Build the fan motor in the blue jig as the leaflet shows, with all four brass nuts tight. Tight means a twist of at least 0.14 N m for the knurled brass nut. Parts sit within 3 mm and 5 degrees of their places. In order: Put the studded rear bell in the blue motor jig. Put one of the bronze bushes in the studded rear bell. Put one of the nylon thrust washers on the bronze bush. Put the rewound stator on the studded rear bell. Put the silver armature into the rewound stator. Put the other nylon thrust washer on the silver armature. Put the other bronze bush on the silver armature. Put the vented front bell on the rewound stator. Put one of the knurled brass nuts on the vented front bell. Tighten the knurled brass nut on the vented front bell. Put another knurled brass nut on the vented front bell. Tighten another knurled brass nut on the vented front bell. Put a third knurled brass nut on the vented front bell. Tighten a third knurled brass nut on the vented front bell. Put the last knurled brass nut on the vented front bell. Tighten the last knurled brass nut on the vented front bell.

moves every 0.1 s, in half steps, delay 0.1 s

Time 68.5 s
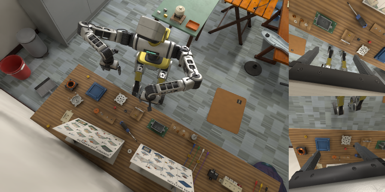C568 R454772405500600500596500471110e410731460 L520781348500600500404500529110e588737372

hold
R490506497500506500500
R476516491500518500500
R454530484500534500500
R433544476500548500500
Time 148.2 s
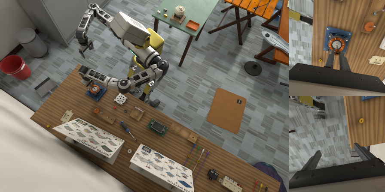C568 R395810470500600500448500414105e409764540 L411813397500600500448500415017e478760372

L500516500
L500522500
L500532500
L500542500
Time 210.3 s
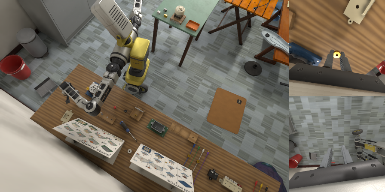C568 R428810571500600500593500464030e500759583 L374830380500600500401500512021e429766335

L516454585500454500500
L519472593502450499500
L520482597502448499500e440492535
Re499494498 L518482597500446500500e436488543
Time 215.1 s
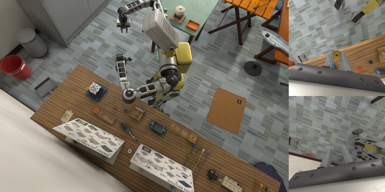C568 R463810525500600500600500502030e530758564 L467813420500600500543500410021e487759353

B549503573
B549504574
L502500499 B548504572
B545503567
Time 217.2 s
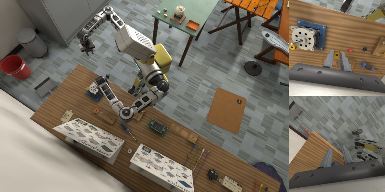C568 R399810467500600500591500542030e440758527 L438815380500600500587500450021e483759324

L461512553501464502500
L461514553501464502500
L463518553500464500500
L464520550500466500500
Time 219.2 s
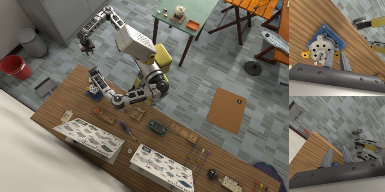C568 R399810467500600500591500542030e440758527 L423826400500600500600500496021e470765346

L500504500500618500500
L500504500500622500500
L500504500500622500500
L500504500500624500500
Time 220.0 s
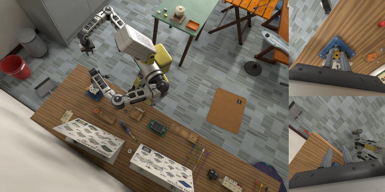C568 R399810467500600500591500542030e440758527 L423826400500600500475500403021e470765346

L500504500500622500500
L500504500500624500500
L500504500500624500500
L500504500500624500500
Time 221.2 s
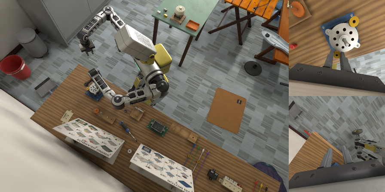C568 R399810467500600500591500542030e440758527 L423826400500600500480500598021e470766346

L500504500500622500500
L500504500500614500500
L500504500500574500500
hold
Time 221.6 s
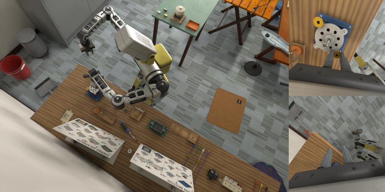C568 R399810467500600500591500542030e440758527 L423826400500600500558500581021e470766346

L500504500500506500500
hold
hold
L500504500500500500510
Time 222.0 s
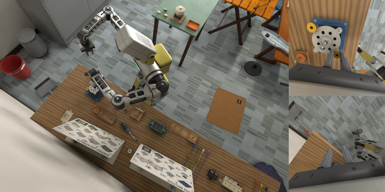C568 R399810467500600500591500542030e440758527 L423826400500600500563500578021e470766346

L500504500500500500507
hold
hold
L500500500500492500500
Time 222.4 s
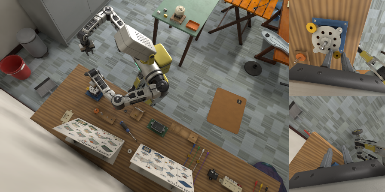C568 R399810467500600500591500542030e440758527 L423827400500600500563500578028e470766346

L500500500500452500500
L500500500500406500500
L500498500500384500500
L500498500500378500500
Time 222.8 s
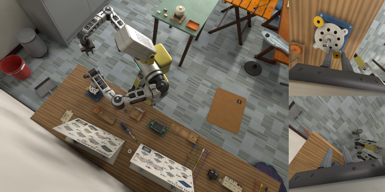C568 R399810467500600500591500542030e440758527 L423827400500600500533500595028e470766346

L500500500500378500500
L500500500500378500500
L500500500500378500500
L500500500500378500500
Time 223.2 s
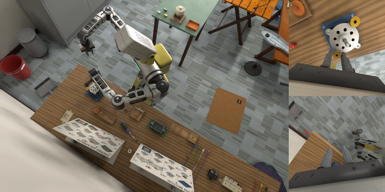C568 R399810467500600500591500542030e440758527 L423826400500600500447500585028e470766346

L500500500500380500500
L500500500500380500500
L500500500500378500500
L500500500500378500500
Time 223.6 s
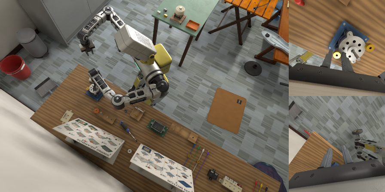C568 R399810467500600500591500542030e440758527 L423826400500600500401500512028e470766346

L500500500500378500500
L500500500500378500500
L500500500500378500500
L500498500500380500500
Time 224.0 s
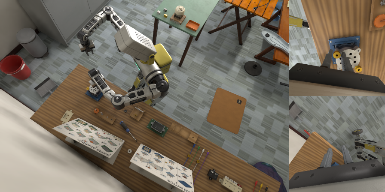C568 R399810467500600500591500542030e440758527 L423826400500600500429500430028e470766346

L500498500500380500500
L500500500500378500500
L500502500500378500500
L500500500500378500500
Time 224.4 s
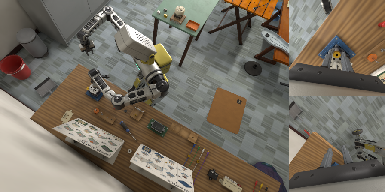C568 R399810467500600500591500542030e440758527 L423826400500600500521500402028e470765346

L500500500500378500500
L500500500500378500500
L500500500499380498500
L500500500499380498500
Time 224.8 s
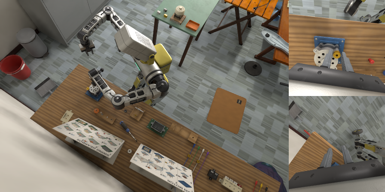C568 R399810467500600500591500542030e440758527 L423826400500600500584501446028e470765345

L500500500500378500500
L500500500500386500472
L500500500500428500500
L500500500500472500500
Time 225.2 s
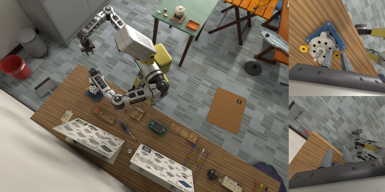C568 R399810467500600500591500542030e440758527 L423826400500600500593500536021e470765346

hold
L500500500500508500500
L500500500500552500500
L500500500500596500500
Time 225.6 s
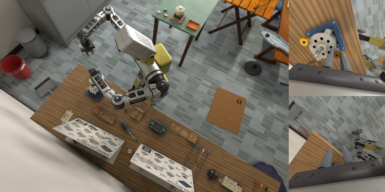C568 R399810467500600500591500542030e440758527 L423826400500600500592500539021e470765346

L500500500500616500500
L500500500500620500500
L500500500500622500500
L500500500500622500500
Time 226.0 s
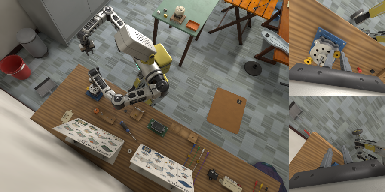C568 R399810467500600500591500542030e440758527 L423826400500600500593500463021e470765346

L500500500500622500500
L500500500500622500500
L500500500500622500500
L500500500500622500500
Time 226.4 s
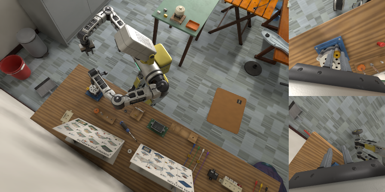C568 R399810467500600500591500542030e440758527 L423826400500600500529500404021e470765346

L500500500500622500500
L500500500500622500500
L500500500500620500500
L500500500500620500500
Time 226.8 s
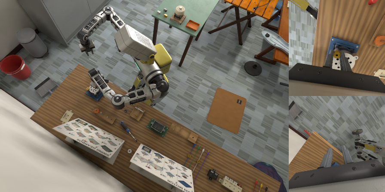C568 R399810467500600500591500542030e440758527 L423826400500600500444500417021e470766346

L500500500500622500500
L500500500500622500500
L500500500500622500500
L500498500500622500500
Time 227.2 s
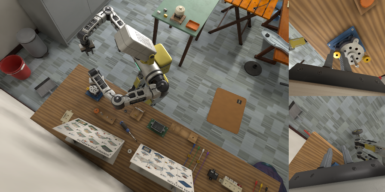C568 R399810467500600500591500542030e440758527 L423826400500600500400500492021e470766346

L500498500500622500500
L500498500500622500500
L500498500500622500500
L500498500500622500500
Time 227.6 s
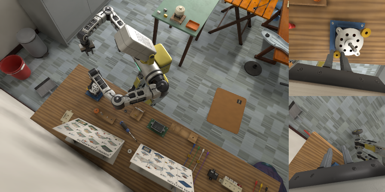C568 R399810467500600500591500542030e440758527 L423826400500600500440500580021e470766346

L500498500500620500500
L500498500500620500500
L500498500500622500500
L500498500500614500500
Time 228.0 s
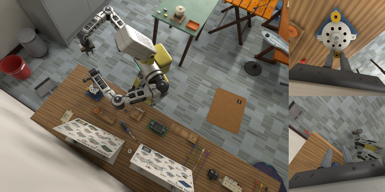C568 R399810467500600500591500542030e440758527 L423826400500600500513500599021e470766346

L500498500500572500500
L500498500500528500500
hold
hold
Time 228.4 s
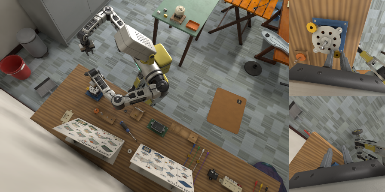C568 R399810467500600500591500542030e440758527 L423826400500600500563500578021e470766346

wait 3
L501496502
hold
hold
L501496502500500500510
L500496500500500500507
hold
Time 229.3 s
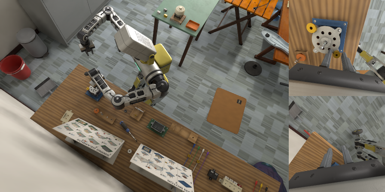C568 R399810467500600500591500542030e440758527 L423826400500600500563500577031e470766346

hold
L500502500500472500500
L500502500500426500500
L500500500500392500500
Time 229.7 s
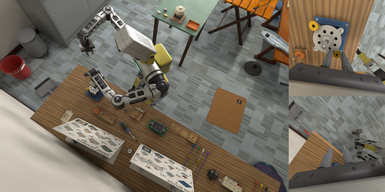C568 R399810467500600500591500542030e440758527 L423826400500600500542500591028e470766346

L500500500500380500500
L500500500500378500500
L500500500500378500500
L500500500502378499500
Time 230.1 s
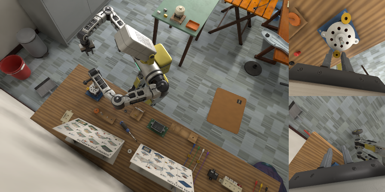C568 R399810467500600500591500542030e440758527 L423826400500600500467500594028e470766346

L500500500502378499500
L500500500500380500500
L500500500500380500500
L500500500500378500500
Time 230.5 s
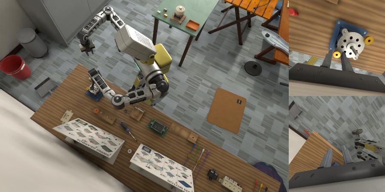C568 R399810467500600500591500542030e440758527 L423826400500600500406500533028e470766346

L500500500500378500500
L500500500500378500500
L500500500500378500500
L500500500500378500500
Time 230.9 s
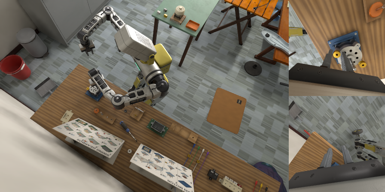C568 R399810467500600500591500542030e440758527 L423826400500600500415500447028e470766346

L500498500500380500500
L501498502500380500500
L500500500500378500500
L500502500500378500500
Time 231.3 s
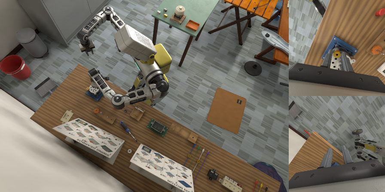C568 R399810467500600500591500542030e440758527 L423826400500600500488500401028e470765346

L500500500500378500500
L500500500500378500500
L500500500500380500500
L500500500500380500500
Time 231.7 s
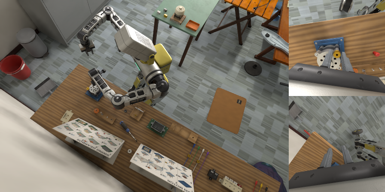C568 R399810467500600500591500542030e440758527 L423826400500600500570500429028e470765346

L500500500500378500500
L502500499500378500500
L502500499500378500500
L500500500500406500472
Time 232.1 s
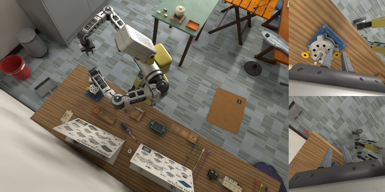C568 R399810467500600500591500542030e440758527 L423826400500600500600500510028e470765346

L500500500502452499500
hold
hold
L500500500499528498500
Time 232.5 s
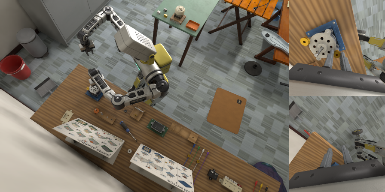C568 R399810467500600500591500542030e440758527 L423826400500600500591500541021e470764345

L500500500499576498500
L500500500500608500500
L500500500500620500500
L500500500500622500500
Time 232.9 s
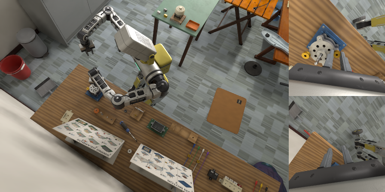C568 R399810467500600500591500542030e440758527 L423826400500600500599500485021e470765346

L500500500500622500500
L500500500500620500500
L500500500501622502500
L500500500501622502500
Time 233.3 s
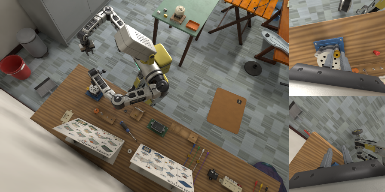C568 R399810467500600500591500542030e440758527 L423826400500600500540500408021e470765346

L500500500500622500500
L500500500500622500500
L500500500500622500500
L500500500500620500500
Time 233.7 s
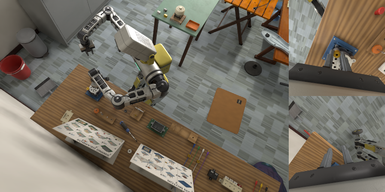C568 R399810467500600500591500542030e440758527 L423826400500600500463500407021e470765346

L500500500500620500500
L500500500500622500500
L500500500500622500500
L500498500500622500500
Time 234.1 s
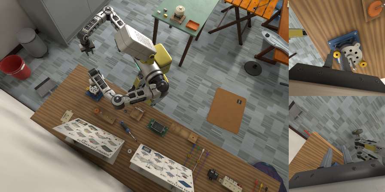C568 R399810467500600500591500542030e440758527 L423826400500600500405500470021e470766346

L501498502500622500500
L501498502500622500500
L501498502500622500500
L500498500500622500500
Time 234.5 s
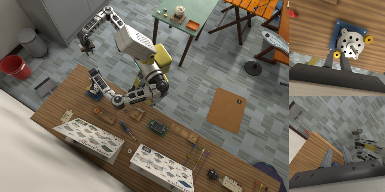C568 R399810467500600500591500542030e440758527 L423826400500600500417500556021e470766346

L500498500500622500500
L500498500500622500500
L500498500500622500500
L500498500500620500500
